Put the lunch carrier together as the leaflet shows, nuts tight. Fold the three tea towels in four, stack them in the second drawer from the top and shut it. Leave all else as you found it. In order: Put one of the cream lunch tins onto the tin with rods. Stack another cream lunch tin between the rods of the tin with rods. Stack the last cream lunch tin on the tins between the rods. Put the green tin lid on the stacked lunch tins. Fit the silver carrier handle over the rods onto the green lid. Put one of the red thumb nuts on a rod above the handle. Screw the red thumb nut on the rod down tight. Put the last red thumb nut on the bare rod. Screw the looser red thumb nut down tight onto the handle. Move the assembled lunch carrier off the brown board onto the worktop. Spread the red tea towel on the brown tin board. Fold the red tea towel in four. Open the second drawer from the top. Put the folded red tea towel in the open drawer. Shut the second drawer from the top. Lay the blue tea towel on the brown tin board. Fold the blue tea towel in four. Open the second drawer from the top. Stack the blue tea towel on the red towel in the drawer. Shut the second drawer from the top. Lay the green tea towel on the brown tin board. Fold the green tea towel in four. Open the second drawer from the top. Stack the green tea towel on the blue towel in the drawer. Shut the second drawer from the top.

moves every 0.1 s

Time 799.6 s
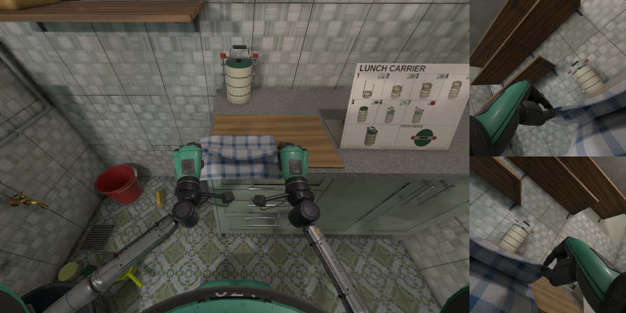C547 R534598350500549587500413549000t516540623i517554624m507545563r490543556l478542551e566601218 L467598351492549587504587451000t516460625i517446626m506455562r490457556l478458551e407595239 E500545

R500508490503500500500 L501509490503500500500
R500505494502500500500 L500506494
R501502497 L500502497
R500500499
hold
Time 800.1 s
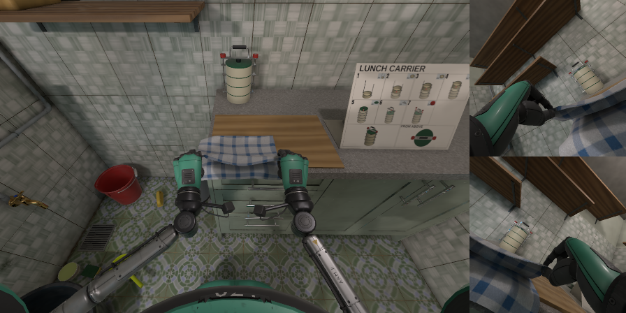C547 R534600347500547588500412547000t516540623i517554624m507545563r490543556l478542551e568600215 L467600347493547588504588453000t516460625i517446626m506455562r490457556l478458551e407595237 E500545

hold
R500501499 L500501500
R501503499 L500502499501500500500
R501506498501500500500 L500505498
R500508497502500500500 L501508496502500500500
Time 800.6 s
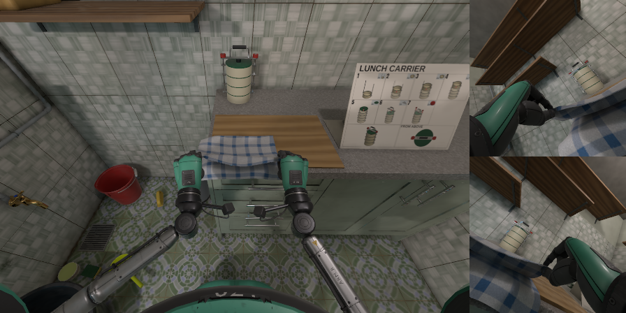C547 R534602347500546589500411546000t516540623i517554624m507545563r490543556l478542551e570600216 L467602347493546588504589454000t516460625i517446626m506455562r490457556l478458551e407595237 E500545

R500510495502500500500 L501511495
R500512495502500500500 L501512495502500500500
R500513494502500500500 L501513495503499501500
R500512495503500500500 L501513495
R500511495 L501511495502500500500
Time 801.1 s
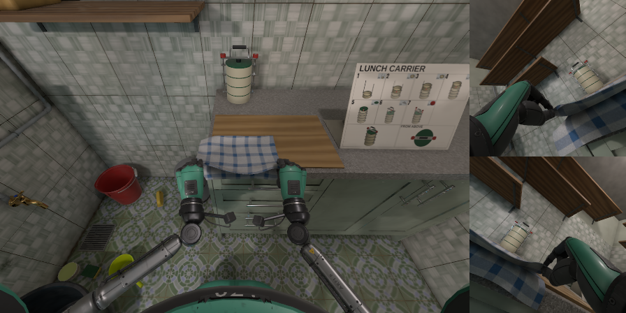C547 R534607344500543590500410543000t516540623i517554624m507545563r490543556l478542551e576598217 L467607344492542590503591458000t516460625i517446626m506455562r490457556l478458551e408596236 E500545

R500509496502500500500 L501509496
R500506497 L500506497501500500500
R500504499 L500504498501500500500
hold
hold
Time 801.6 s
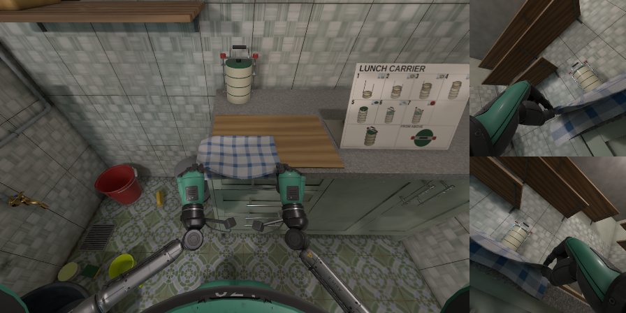C547 R534611343500541591500409541000t516540623i517554624m507545563r490543556l478542551e578598218 L468611343492540591504592460000t516460625i517446626m506455562r490457556l478458551e408596235 E500545

hold
hold
R500498500t501511496i502490496m500500501r500500501 L500498501t501481492i503521491m500500501r500500501l500500501
R500496501t500503499i501497499m500498503r500499502l501498502 L500496502t501488495i502513495m500501505r500501502l501501503
R500495502t499492501i499508501m499499507r500498505l500499504 L500495502t499501499i499499499m500501506r500502505l501502507
R500495502r500498508l501498505 L500495501t499500499i499500499m500502508r500502508l500502504
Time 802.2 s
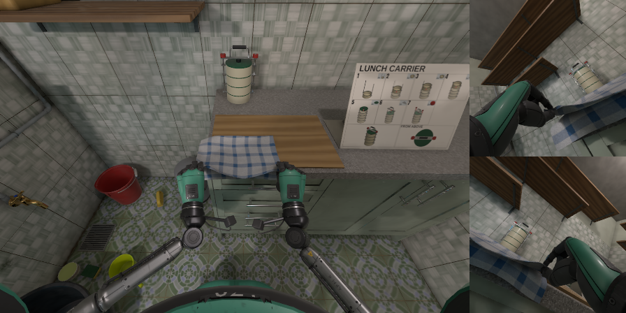C547 R534609343500541591500409541000t516537623i517557624m506543568r490541559l478540554e578598218 L468609343492540591504592460000t515461625i517445626m506456567r490458559l479460555e408596235 E500545

R500496498t499485501i498514501m500500504r500499507l500499504 L499496498t499506500i498494499m500501507r500502507
R500498494t500494501i499505501m500500502 L499498495t499503500i499497499m500500502l500500502
R500499490t500492501i499507501m500500502r500500502l500500502 L499499490t500508500i499492499m500500502r500500502l500500503
R500499486m500500502e501497489 L500500486t500510500i499490500m500499502r500500501l501500502
R500501483t500497500i500503500m500500502r500500501l500500502 L500501483t500511500i499489501r500500501l500500502
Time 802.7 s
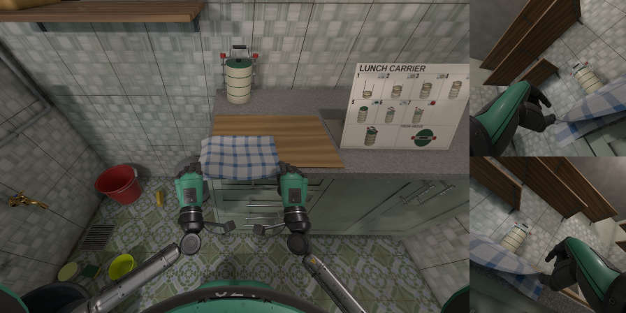C547 R534608338500541591500409541016t515525625i515568626m506543572r490540565l478539558e578596214 L467609339492540591503591460009t515470625i515436625m507456574r490460566l478461558e407595233 E500545

R500501483m500500502 L500501483l501500501
R500501486m500500502 L500501485i500497500
R500501489l501500501 L500501489
R500500494 L500500494
hold
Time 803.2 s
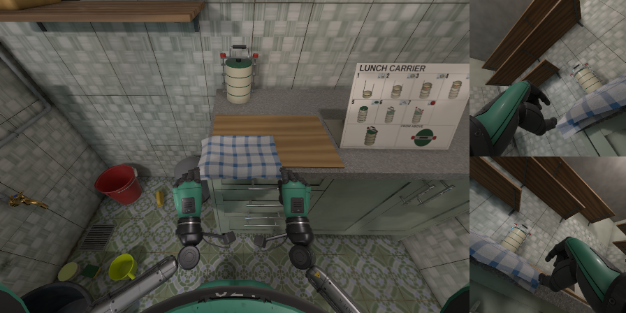C547 R534609333500541591500409541016t515525624i515569626m506543574r490540566l479539559e581594210 L467609333492540591503592460017t514476625i515431625m507456574r490460566l479461559e405594229 E500545

hold
hold
hold
R500500500
hold
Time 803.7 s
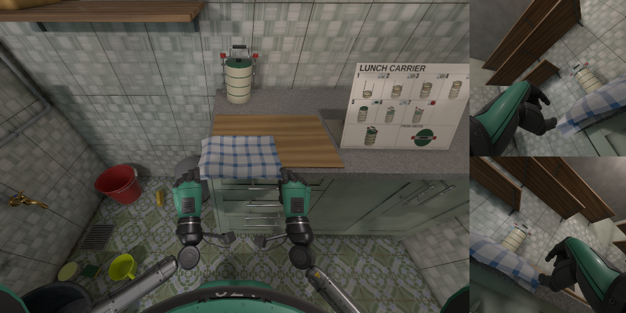C547 R534609333500541591500409541016t515525624i515569626m506543574r490540566l479539559e581594210 L467609333492540591503592460017t514476625i515431625m507456574r490460566l479461559e405594229 E500545

hold
L496501500500501500500i500499500
L491502499501503500500t501502500i500498500
L483503498502505500500
L475505498503508500500t501502500i500497500
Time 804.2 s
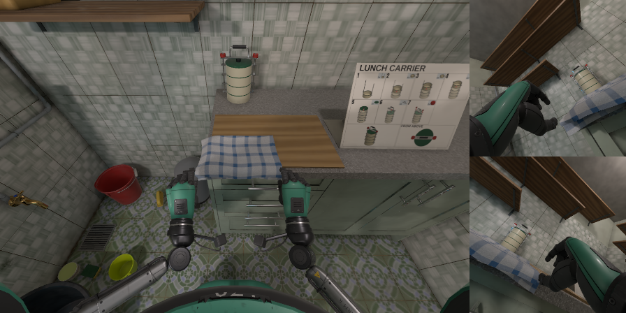C547 R534609333500541591500409541016t515525624i515569626m506543574r490540566l479539559e581594210 L462610332497538592501592462020t515477625i515430625m507456574r490460566l479461559e400591229 E500545

L468507500503510500500t500503500i500497500
L466508503503511500500e467471509
L473508511504512500500t500503500i500498500
L481507519504513499500i500498500
L490506521503514499500t500502500
